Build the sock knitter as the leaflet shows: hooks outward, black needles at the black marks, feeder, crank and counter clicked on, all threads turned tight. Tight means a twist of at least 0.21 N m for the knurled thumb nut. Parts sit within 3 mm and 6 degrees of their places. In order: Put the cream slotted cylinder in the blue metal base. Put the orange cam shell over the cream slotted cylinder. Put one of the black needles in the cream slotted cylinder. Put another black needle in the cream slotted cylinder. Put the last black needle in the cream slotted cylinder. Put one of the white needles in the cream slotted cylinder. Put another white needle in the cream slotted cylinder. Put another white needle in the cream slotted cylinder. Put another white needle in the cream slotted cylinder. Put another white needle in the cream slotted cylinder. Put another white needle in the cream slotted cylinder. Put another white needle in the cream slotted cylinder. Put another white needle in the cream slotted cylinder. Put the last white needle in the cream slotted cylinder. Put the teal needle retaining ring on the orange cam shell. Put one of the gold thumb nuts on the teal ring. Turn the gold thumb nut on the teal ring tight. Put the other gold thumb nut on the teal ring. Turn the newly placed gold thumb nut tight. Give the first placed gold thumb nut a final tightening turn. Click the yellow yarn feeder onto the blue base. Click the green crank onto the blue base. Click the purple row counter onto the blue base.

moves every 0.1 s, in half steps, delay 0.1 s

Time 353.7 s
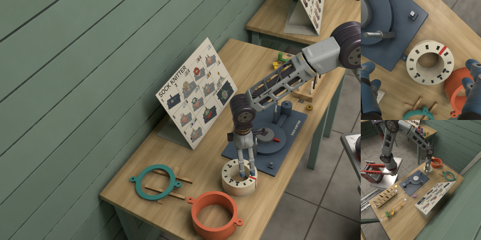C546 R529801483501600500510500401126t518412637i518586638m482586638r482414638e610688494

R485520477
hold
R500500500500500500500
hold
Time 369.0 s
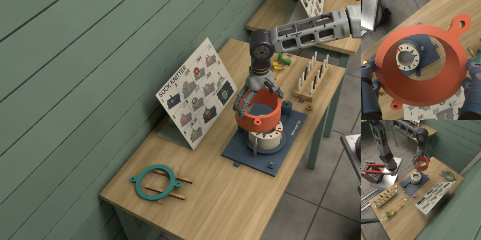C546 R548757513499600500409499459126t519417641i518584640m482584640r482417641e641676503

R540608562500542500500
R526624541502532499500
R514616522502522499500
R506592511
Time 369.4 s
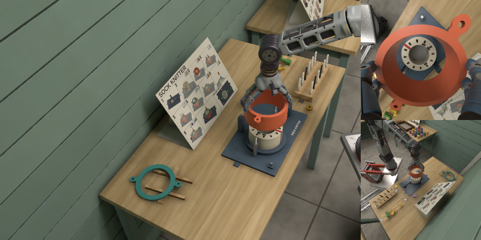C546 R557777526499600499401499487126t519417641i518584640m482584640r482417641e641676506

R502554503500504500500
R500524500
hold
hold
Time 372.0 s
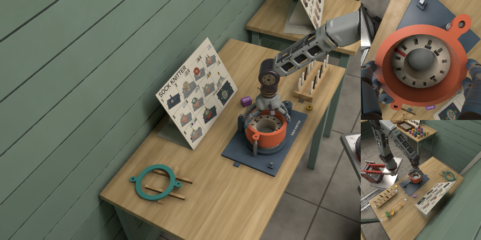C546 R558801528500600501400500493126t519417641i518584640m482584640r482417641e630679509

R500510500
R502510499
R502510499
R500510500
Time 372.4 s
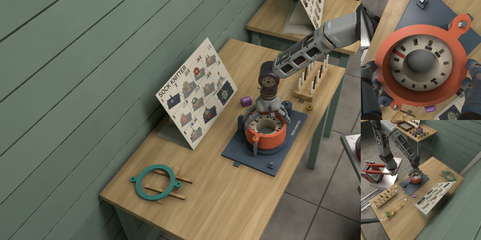C546 R558803528500600501400500493126t519417641i518584640m482584640r482417641e628680509

R498508501t500527508r500533509
R500510500
R500510500
R500510500
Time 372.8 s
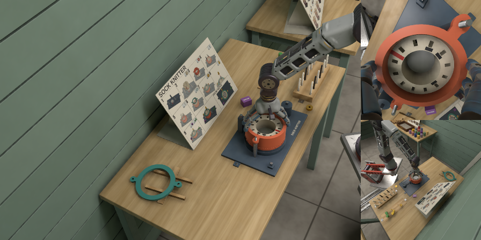C546 R558806528500600501400500493126t519417641i518584640m482584640r482417641e627681510

R500508500
R500508500
hold
R500502500
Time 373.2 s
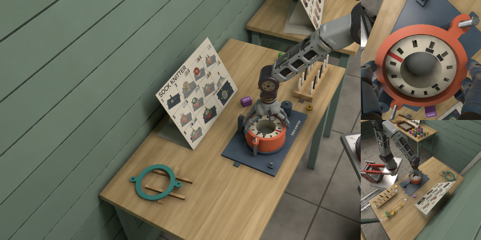C546 R558808528500600501400500493126t519417641i518584640m482584640r482417641e625681510

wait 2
R500498500
hold
Rt499527508m500465510r500532509
hold
R500500500t499516506i500480508m500480508r500519507
R500502500t500503502i500497502m500497502r500503502
Rt500499500i500501500m500501500r500499500
R501502502t500499499i500500499m500500499r500499499
Ri500500499m500500499
Rt500500499i500500499m500500499r500500499
Rt500497497i500503497m500503497r500496497
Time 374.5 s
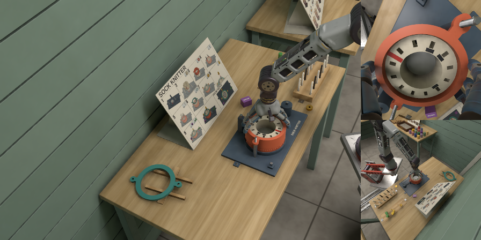C546 R558808528500600501400500493126t519415640i518587638m482587638r482415639e625681510

Rt500490492i500509494m500508494r500490493
Rt500491493i500510494m500508494r500491494
Rt500495497i500506497m500505498r500495497
R500494500i500501500m500501500
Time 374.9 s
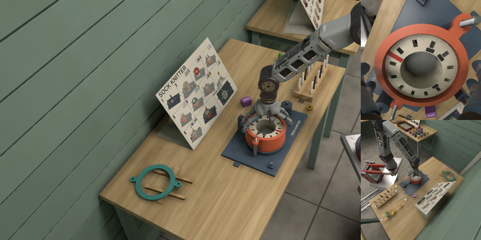C546 R558808528500600501400500493126t519406633i518595633m482592634r482407634e625681510

R500480500i500498501
R499466498r500501500
R499460498
R500466500
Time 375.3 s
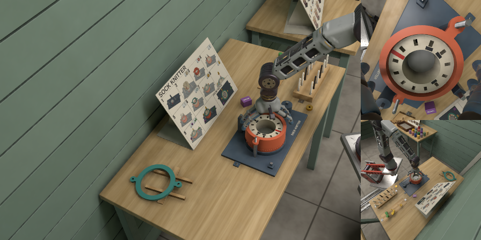C546 R558804528499600501400500493126t519407633i518593634m482593634r482407634e628680509

Rr500499500
hold
R500500500
hold
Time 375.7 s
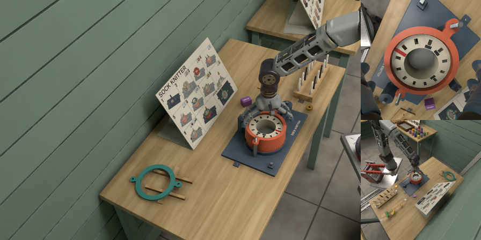C546 R558800528500600501400500493126t519407634i518593634m482593634r482407634e630679509

Rt499501501i500499501
R506494505t499505504i500495504m500496503r500504503
R514484515500502500500t500508506i500492506m500493505r500508505
R523476523t500510507i500489507m500490507r500510507
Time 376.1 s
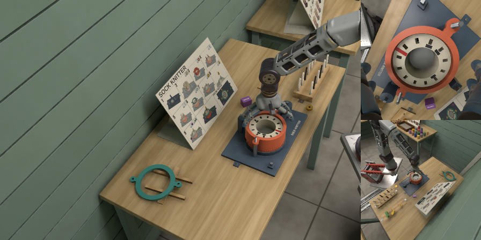C546 R559799529500600501400500493126t518409636i518591636m482591636r482408635e631679509

R526476528502504499500t500511507i500489507m500489507r500510506
R536480538503508498500t500511507i500489507m500488507r500510507
R545484549505510496500t500509505i500489506m500488506r500511506
R552486556506512495500t500508503i500488504m500488504r500511505
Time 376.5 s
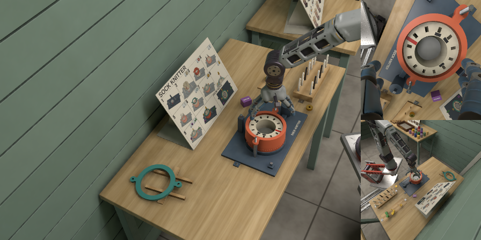C546 R566795537501600502400501498126t518424645i518577645m482577645r482421644e638677509

R554488557508514497500t500507501i500488501m500490502r500512502
R554490557509516496500t500505501i500489501m500491501r500511501
R554492557509518496500t500504500i500490500m500491500r500510500
R555494556511518494500t500505500i500490500m500490500r500510500
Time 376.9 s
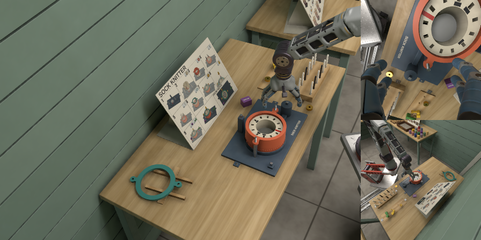C546 R577793549504600507400503509116t518431647i518563647m482564647r482436647e644676510

R556496558512518496500t500507500i500489500m500489500r500510500
R555498559512518496500t500509500i500489500m500489500r500511500
R555498559510520497500t500510500i500489500m500489500r500511500
R554498557510520497500t500509500i500489500m500489500r500512500
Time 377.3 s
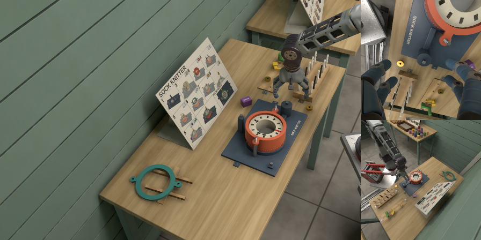C546 R589792561507599514403504522093t518442647i518550647m482551647r482448647e649675510

R555500559510518497500t500508500i500489500m500489500r500512500
R556502558512516496500t500508500i500488500m500488500r500512500
R556502558512518496500t500509500i500488500m500488500r500512500
R554502557512518496500t500510500i500488500m500488500r500512500
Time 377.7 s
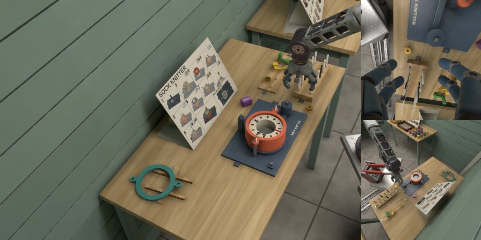C546 R600792573511597520406504534069t518452647i518537647m482538647r482462647e651675511

R554504557512518499500t500510500i500488500m500488500r500512500
R554504557512516499500t500509500i500488500m500488500r500512500
R554504557512516499500t500509500i500488500m500488500r500512500
R554506557509514498500t500510500i500488500m500488500r500512500
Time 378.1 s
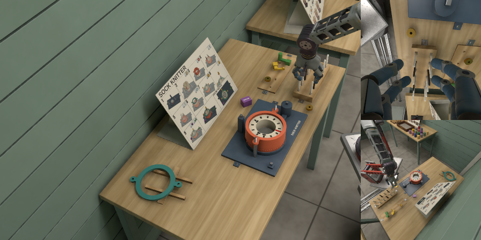C546 R610793584514596524410502544046t518462647i518525647m482526647r482474647e652675512

R554508554509512498500t500511500i500494500m500494500r500505500
R546510548507508500500t500512500i500495500m500494500r500506500
R538510539506506498500t500511500
R530510533504504499500t500511500
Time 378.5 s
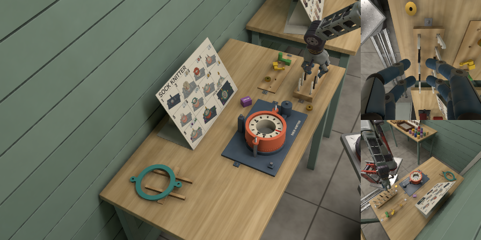C546 R620794594516595528414500551024t518476647i518516647m482517647r482483647e652676516

R525512526t500505498i500492497m500492497r500508497
R517508515t500502500i500500499m500499500r500501500
R506504508t500501500i500500499m500499500r500501500
Rt500509498i500491497m500491497r500509497
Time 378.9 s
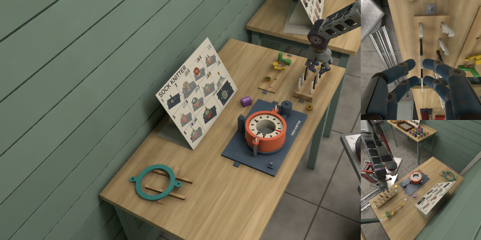C546 R624796599517594529415499552013t518483646i518512646m482512646r482488646e652676519

Rt500502500i500502501m500502500r500498500
hold
R500506500
R498524501m500503501r500497501
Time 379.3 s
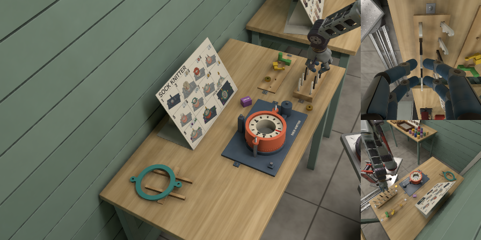C546 R624796599517594529415499552011t518486646i518513646m482513646r482487646e652676519

R498540501
R498544501
R500534500500502500500
R500518500
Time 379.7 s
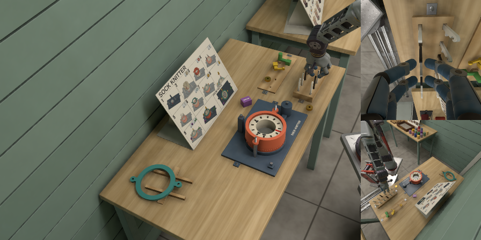C546 R624804599517594529415499553013t518485647i518514647m482515646r482486646e648678525

R500504500500500500500
hold
R500500500
Rt500501500i500499500m500499500
Rt500504500i500496500m500496500r500504500
Rt500505500i500495500m500495500
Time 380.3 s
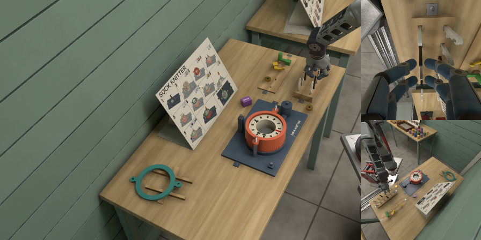C546 R624805599517594529415499553013t518486647i518514647m482514646r482486646e648678525

Rt500505500i500495500m500495500r500504500
Rt500505500i500495500m500495500r500505500
Rt500505500i500495500m500495500
Rt500500499i500500499m500495500r500505500
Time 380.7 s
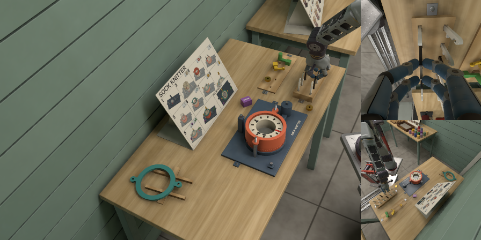C546 R624805599517594529415499553004t518491647i518510647m482508647r482491646e648678525

Rt500502499i500497499m500498500r500502500
Rt500509496i500486494m500489495r500511495
Rt500519491i500474486m500477486r500523486
R500498500t500526485i500464477m500468477r500532478
R500480500m500469478
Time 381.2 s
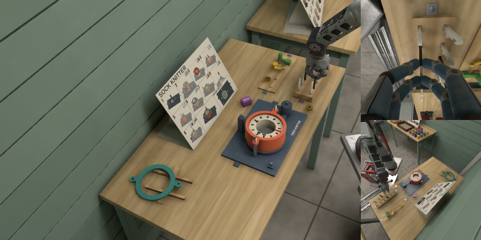C546 R624805599517594529415499553000t518493646i518509647m482505646r482494645e648678525

R500454500t500524486m500470479
R496422498500498500500r500530480
R491402494497492500500
R475388481496480501500
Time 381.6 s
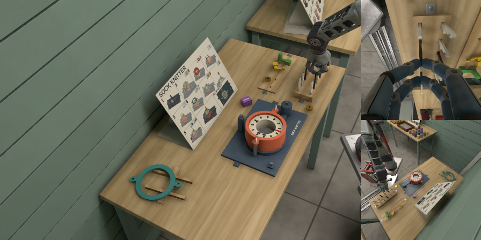C546 R624796599517594529415499552000t518493646i518509647m482504645r482495645e651676520

R456386466493468500500
R434396447493456500500
R419414436491448502500
R406436426494444502500
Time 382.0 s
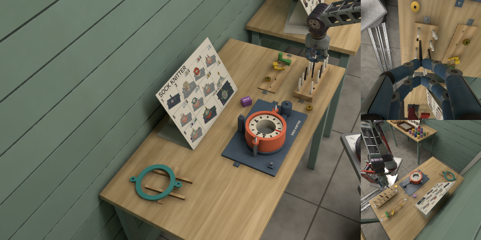C546 R616774593511595529406501534000t518493646i518509647m482504645r482495645e659674506

R397454420494442502500
R391470417497442502500
R390480418498442504500
R389492414500442503500
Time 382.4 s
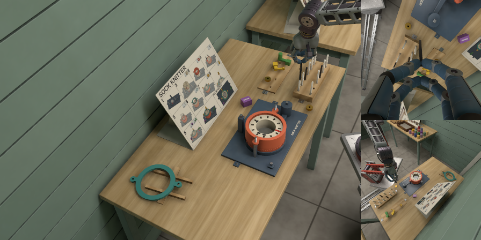C546 R595763577499596528400500495000t518493646i518509647m482504645r482495645e663674500

R389500414501440504500
R387508415504442505500
R388510417504444505500
R388518417505450504500
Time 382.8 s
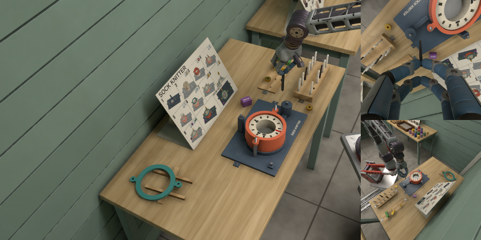C546 R573762559486595526410499456000t518493646i518509647m482504645r482495645e661674501

R393520419505460504500
R409522431504474502500
R433518448501488502500
R461512472500496503500
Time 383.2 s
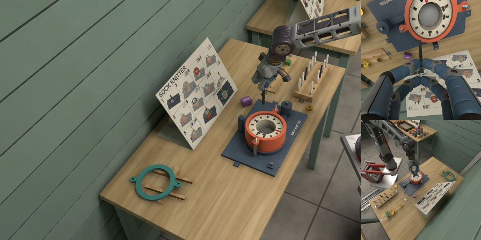C546 R552765543478594525426500432000t518493646i518509647m482504645r482495645e652674503

hold
hold
R500502500
hold
